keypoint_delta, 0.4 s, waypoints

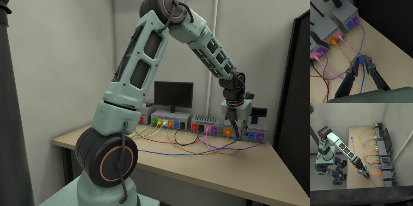R 387 268 642, 37 89 28, 61 -1 -79, 21. Base. Camera 363, 0 19 98, 100 -2 0

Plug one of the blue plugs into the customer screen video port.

R633520553463501510450501558
